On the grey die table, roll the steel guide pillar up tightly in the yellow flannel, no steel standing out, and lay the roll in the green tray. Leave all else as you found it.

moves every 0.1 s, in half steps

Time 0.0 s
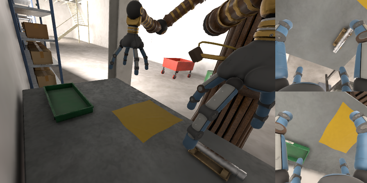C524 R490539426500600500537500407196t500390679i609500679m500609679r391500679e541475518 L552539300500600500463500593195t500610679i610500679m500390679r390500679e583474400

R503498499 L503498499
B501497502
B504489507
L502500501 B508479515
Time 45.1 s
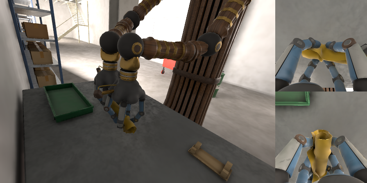C524 R472577374500600500600500493008t500487675i512503675m502515676r488498674e486475474 L493577348500600500400500507036t500531678i525510677m492475678r473493678e582497404

Rt500510495
R503494503 L504496504
R517502514 L519504515
R536512529 L534512528
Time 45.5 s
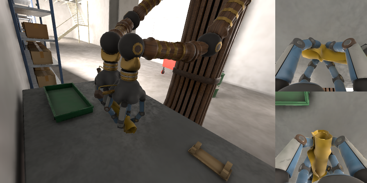C524 R473577374500600500600500493008t500487676i512503675m502514676r488497674e486476475 L494577349500600500400500507036t500531678i525511677m492475678r473493678e583498405

R546516539500502500500t500510494 L547518538i481489490r523507488
R547514540 L549514539500504500500
R547516540500502500500m498481489 L549518539500504500500
R546520539e513522530 L547522538
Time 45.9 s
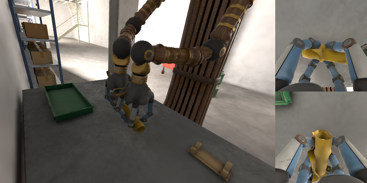C524 R482582382499600500600501492007t500488675i512503675m502514676r488497674e489483484 L503581356500600500400500508036t500531678i525510677m492475678r473493678e594503411

R546522539500502500500e515520528 L546524536
R543520536e517522528 L543522536500504500500
R534524531501502499500e517520520 L536524529
R523526522e516512507 L524526521
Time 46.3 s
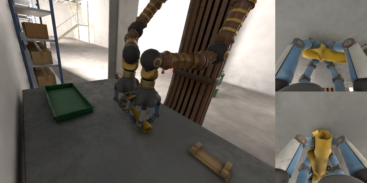C524 R492588390500600500600500491007t500488675i512503675m502514676r488497674e493489491 L513588364500600500400500509036t500531678i525510677m492475678r473493678e604506416

R511524511e510504496 L514526511
R504522504e506500491 L506522503
R500514503e501498490 L503512500
L501500501
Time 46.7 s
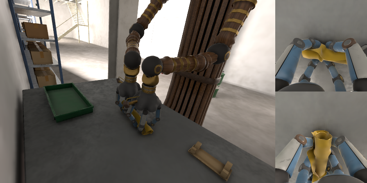C524 R494594392500600501600500491007t500488675i512503675m502514676r488497674e495490490 L514594366500600500400500509036t500531678i525510677m492475678r473493678e605507416

hold
hold
hold
hold
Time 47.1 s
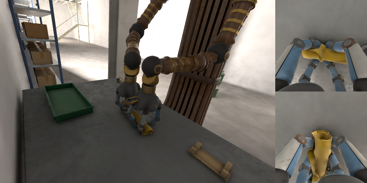C524 R494594392500600500600500491007t500488675i512503675m502514676r488497674e495490491 L514594366500600500400500509036t500531678i525510676m492475678r473493678e605507416

R500498500t500509495 L503500500i481495490
R499498501t500499498i495497495m498493494r502503497 L501500499t500493496i490496495m508513493r513507493
R499496501t500483502i519497502m498517501r480503503 Lt500508499i509496500m508491499r493507499
Rt500460505i538497504m498535503r469503504 Lt500516500i524495502m508475501r477507501
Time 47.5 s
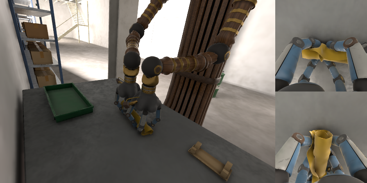C524 R493594392500600500600500490026t500477676i520501676m501522676r478498676e495490490 L514594365500600500400500509045t500536677i530510676m496471677r470496677e604506416

Rt500467503i537498504r462503504 Lt500519502i527488503m507472502r474506502
Rt500478501i532498501m499531501r470503501 Lt500514501i521490502m503478501r478503501
Rt500491499i514499500m500514500r484501500 Lt500506501i509494501m501491501r491500501
Rt500497500i503500500m500506500r491501500 Lt500502500i502499500m500498500r498500500
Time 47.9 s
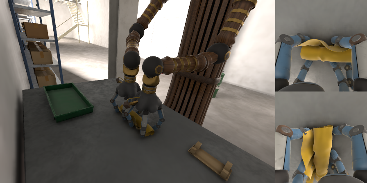C524 R493594392500600500600500490087t500448679i556500678m501554679r448500678e495490491 L515594365500600501400499509086t500553679i553499679m501447679r447500679e604506416

Ri500501500r496501500
Rt500506499i493500499m499493499r506501499
R501496499t500512497i485500496m499484496r516500496 L500500503
Rt500515496i479500494m499478494r521500494
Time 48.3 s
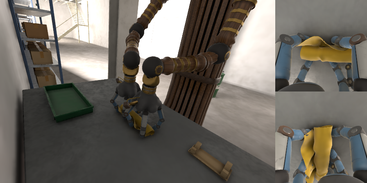C524 R493594392500600500600500490069t500456677i545500676m500544676r457500676e495490491 L514594365499600501400499509086t500553679i553500679m500447679r448500679e604506416

R500498503t500509498i487500497m499487497r513500497
Rt500503500i497500500m500497500r503500500 L500498500
Rt500499502i503500503m499501502r499501502 Lt500499500
R499500501i504500503m499503502r497501502 L501496499
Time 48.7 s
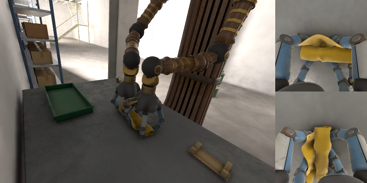C524 R493594392500600500600500490057t500461676i539500675m500538676r463499675e495489490 L514594365500600500400500510086t500553679i553500679m500447679r448500679e604506416

Rt500499502i504500502r497501502 L501498499
R499498501t500499501i503500501m500502501 L501498499
Rt500499501m500502501r498500501 L501498499
R499496501i502500501r498500501
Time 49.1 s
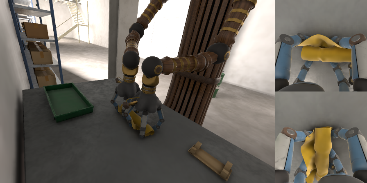C524 R492594392500600500600500491061t500460678i542500677m500540677r461500677e495489490 L514594364500600500400500510085t500552679i553500679m500447679r447500679e604506416

R499496501 L501496499
R500480503m500501501 L501480499
R500462503i501500501r499500501 L500462500
R500454503 L501454501
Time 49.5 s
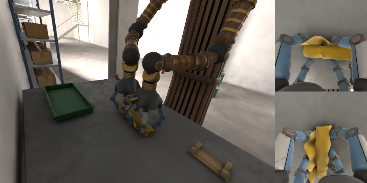C524 R492589392500600500600500490064t500459678i544500679m500542679r459500678e494489492 L514589364500600500400500510085t500552679i553500679m500447679r447500679e604506416

R501454501 L501452501
R500454500500500500500 L500454500
R500456500 L500456500
R500470500t500496501m500502500r497500500 L500472500
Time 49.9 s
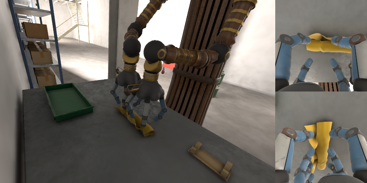C524 R492579392500600500600500490064t500459678i545500679m500542679r458500679e492488494 L514579363499600500400499510085t500552679i553500679m500447679r447500679e605507416

Rt500491501i505500500m500508500r492500500 L501490501
Rt500489500i508500500m500510500r490500500 L501498501
Rt500493500
hold
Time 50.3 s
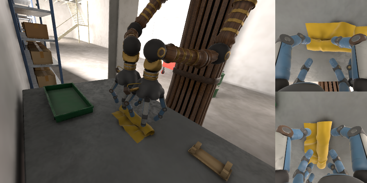C524 R492579391500600500600500491084t500448679i552500679m500552679r449500679e491488494 L514579364500600500400500510085t500552679i553500679m500447679r447500679e605507416

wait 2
R500500500
hold
R500498500
hold
